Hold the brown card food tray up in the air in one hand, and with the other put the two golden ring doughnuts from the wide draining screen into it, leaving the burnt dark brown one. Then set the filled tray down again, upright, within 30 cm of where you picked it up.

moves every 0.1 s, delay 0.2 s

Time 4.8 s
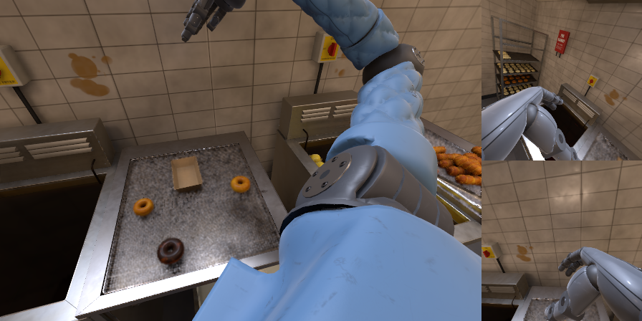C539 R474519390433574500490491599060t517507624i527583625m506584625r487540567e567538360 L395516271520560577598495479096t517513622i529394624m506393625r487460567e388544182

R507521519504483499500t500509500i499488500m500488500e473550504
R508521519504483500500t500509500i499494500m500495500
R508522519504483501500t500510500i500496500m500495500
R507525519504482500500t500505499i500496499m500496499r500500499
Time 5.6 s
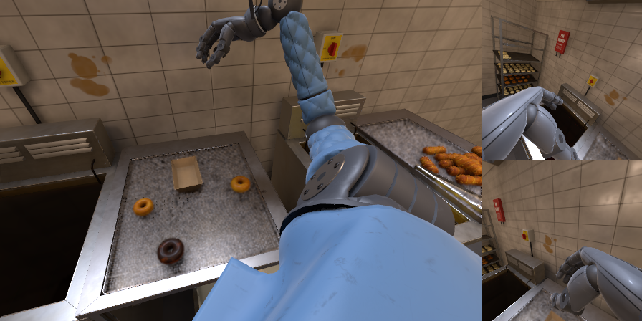C539 R478540407441577474441481578028t517523624i525567624m506568624r487540566e551569362 L395516271520560577598495479096t517513622i529394624m506393625r487460567e388544182

R502534513509483495500t500499501m500501501r500500501
R501536512511483494500t499495501
R500538510513484494500
R499540508515484495500
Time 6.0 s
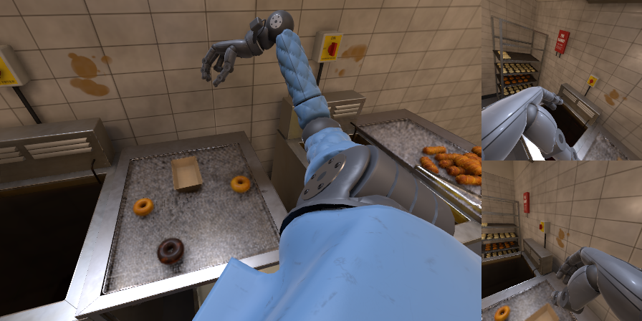C539 R480556413454584471421477557025t517526624i525568624m506568625r487540567e549569362 L395516271520560577598495479096t517513622i529394624m506393625r487460567e388544182

R498542505517485496500
R497543504518485496500
R495544501518485497500
R494545499518485499500
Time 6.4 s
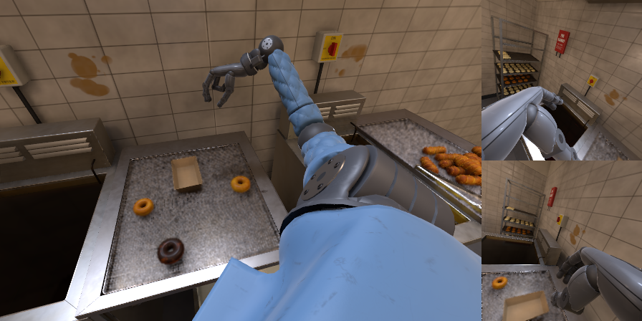C539 R479575417466592482409472531026t517525624i525568624m506568625r487540567e547574360 L395516271520560577598495479096t517513622i529394624m506393625r487460567e388544182

R493547496518486501500
R492547494517486503500
R490548491515485504500
R489548489514484504500
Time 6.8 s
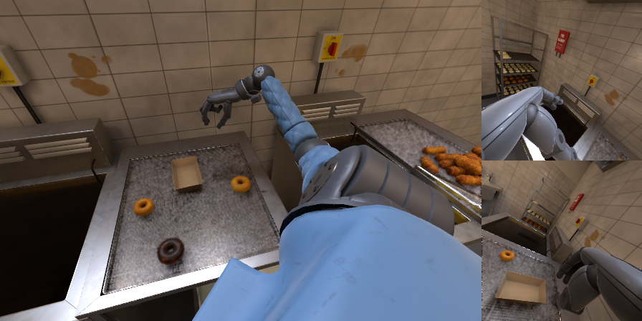C539 R476596417466594500406466503026t517525624i525568624m506568625r487540567e546584355 L395516271520560577598495479096t517513622i529394624m506393625r487460567e388544182

R487548486513484505500
R486546484511485506500
R487540484509487506500
R490531486508490505500
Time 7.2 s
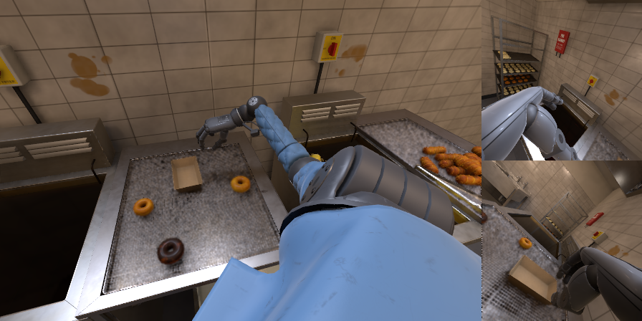C539 R470618412458590508411461475026t517525624i525568624m506568625r487540567e541593350 L395516271520560577598495479096t517513622i529394623m506393625r487460567e388544182

R494518490505494503500
hold
hold
hold
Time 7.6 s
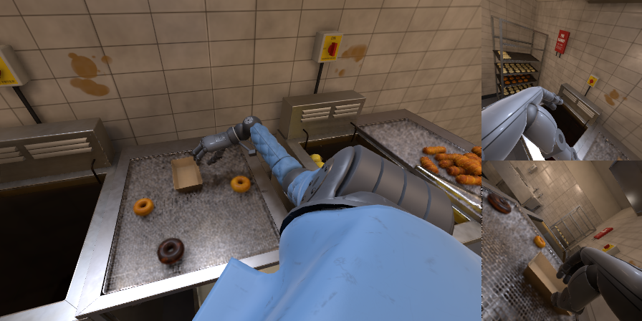C539 R467627408453587510417459463026t517525624i525568624m506568625r487540567e539597347 L395516271520560577598495479096t517513622i529394623m506393625r487460567e388544182

hold
hold
hold
R501496498
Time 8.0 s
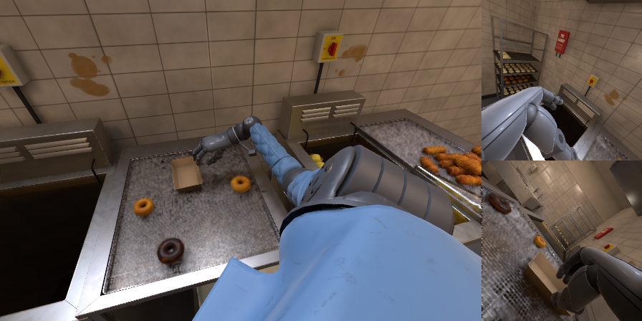C539 R467627409453588510416459463026t517525624i525568624m506568625r487540567e539597347 L395516271520560577598495479096t517513622i529394623m506393625r487460567e388544182

hold
hold
R499500498
R495507499500499500500
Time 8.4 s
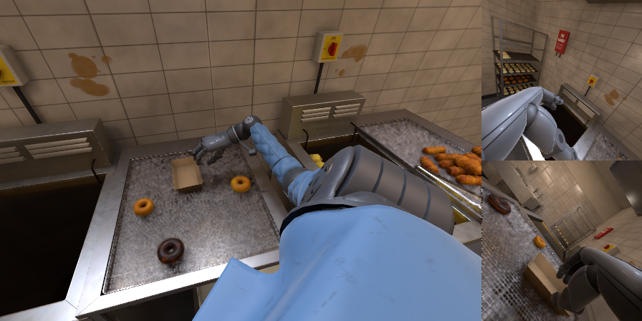C539 R467626408453588510416459463026t517525624i525568624m506568625r487540567e539597347 L395516271520560577598495479096t517513622i529394623m506393625r487460567e388544182

R490515501500498500500
R487520502500498500500
R487521502500498501500
R488519501
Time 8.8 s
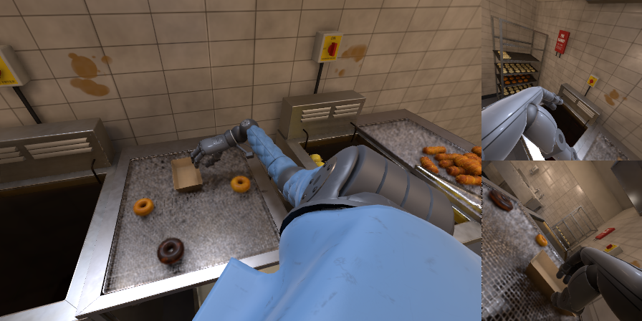C539 R463633409453588509417459461026t517525624i525568624m506568625r487540567e533596349 L395516271520560577598495479096t517513622i529394623m506393625r487460567e388544182

R491515499
R495508499501500499500
hold
hold
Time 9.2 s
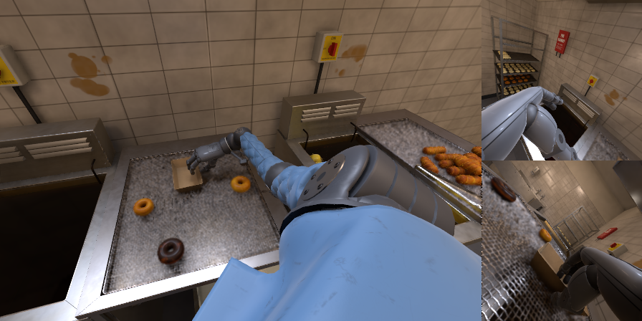C539 R459640410452587508418459460026t517525624i525568624m506568625r487540567e527594350 L395516271520560577598495479096t517513622i529394624m506393625r487460567e388544182

hold
Rt500504500i500498500m500497500 L501506501501503502500t500497501i500502501m500503500
Rt500506500i500496500m500495500 L502514503501506504500t500492502i499508501m500508500
R500498498t500506500m500495500 L502520505501509506500t500488502i499511501m500512500
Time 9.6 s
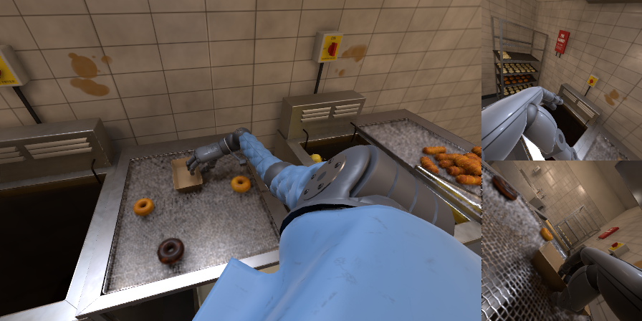C539 R459640410453588509418459460025t517526624i525568624m506568625r487540567e527594350 L396517272520560577597496477096t517513622i529394624m506394625r487460567e388546181

Rt500505500i500496500m500495500 L502524506501511508500t500490501i499512500m500512500
Rt500505500i500496500m500495500 L503526507501512509500t500489500i499511500m500512500
Rt500504500i500496500m500495500 L504525508501513510500t500490500i499512500m500512500
Rt500505500i500496500m500494500 L504524507501514510500t500490500i499512500m500512500
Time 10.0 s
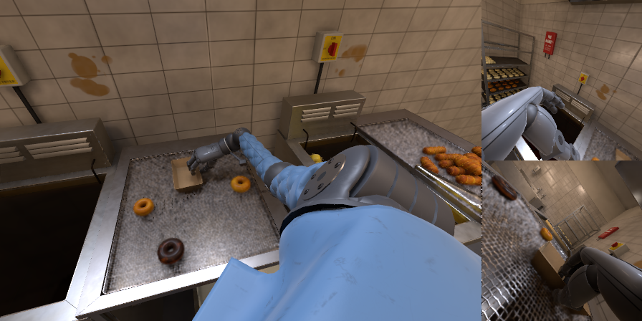C539 R459640410453588509418459460013t517533624i525563624m506561625r487540567e527594350 L397527275526562574592507463074t517499624i528409625m506408625r487460567e389556178

Rt500505500i500496500m500494500 L503524507502514510500t500489500i499512500m500512500
Rt500505500i500495500m500494500 L503523506502514509500t500490500i499512500m500512500
Rt500505500i500495500m500495500 L503521506501514509500t500491500i499512500m500512500
Rt500500499i500495500m500499499 L502520506501514510500t500491500i499512500m500512500
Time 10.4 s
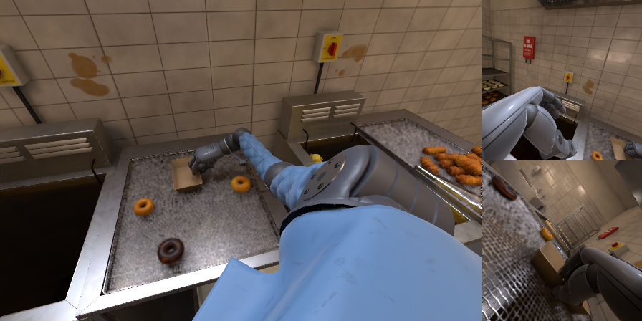C539 R459640410453588509418459460002t517538624i524558625m506554625r487540567e527594350 L398538278531565569580521444047t517487624i526424625m506423625r487460567e391565174

Rt500502499i500499500m500498499 L503520506502514510500t500490500i499506500m500505500
Rt501507498i500498499m500496498r500500499 L503520506502514510500t500489500i500504500m500505500
R501496498t501512497i500497498m500495498r500500497 L503519506501514510500t500498499i500503499m500503499r500500499
R501486498t501513496i500495498m500494497 L503519506501514510500t500495498i500505499m500506499r500500497
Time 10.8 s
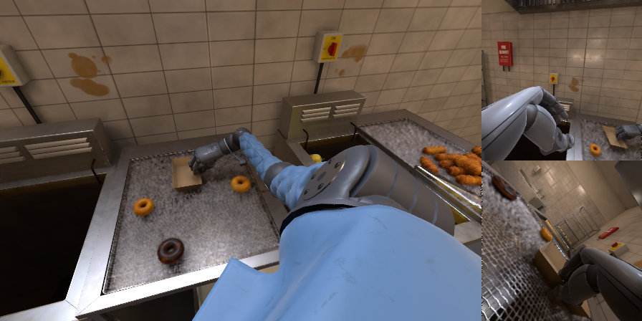C539 R459640410453588509418459460000t517538624i524556625m506553625r487540567e527594350 L399548282535569563563533429025t517475624i525434625m506433625r487460567e393571172

R500473496r500500497 L503519506502514510500t500497500i500501500m500501500r500500499
R497462489500499500500t501511496r500500497 L503519506502514510500t500496500i500501500m500501500
R494457480500497500500r500500497 L503518505501514510500t500494499i500502499m500501499r500500499
R490463468500495501500r500500497 L504519505501514510500t499500500i500499500m500499500r500500501
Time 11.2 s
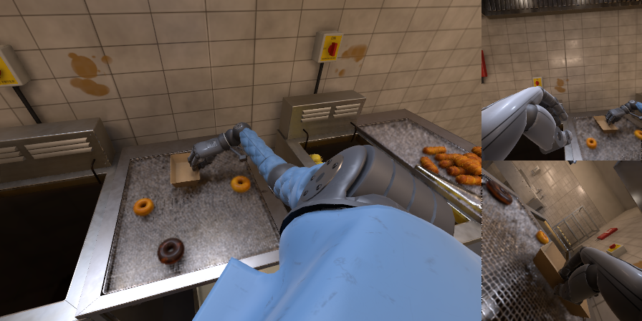C539 R458630408453588509418460460000t517540624i524556625m506553625r487540563e531595349 L400557285538573557541542419018t517471623i525437624m506437624r487460566e395575172

R486472458500494501500 L504519506501514510500
R483482452499493500500r500500497 L503519506501514510500t500502501i500497501
R482489451499492500500 L503519506501514510500
R482493450500491501500 L504519506502514510500
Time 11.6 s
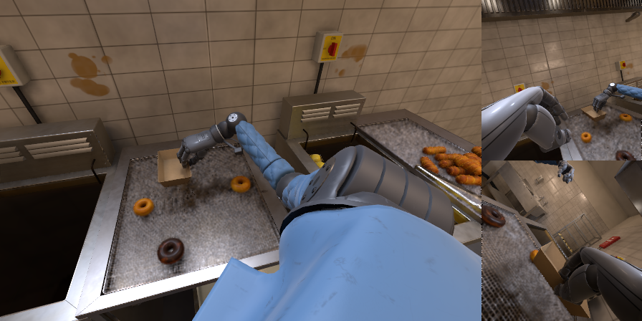C539 R452618392452588505421460453000t517540624i524556625m506553625r487540560e535600344 L402566288538578550516547413018t516471623i525437624m506436624r487460566e395578176

R482495449500491501500r500501499 L504519506502514510500
R482497449500491500500 L505520506501514510500
R483499450500491500500 L505521507501514510500
R483499450499491501500r500501499 L505522507501514511500
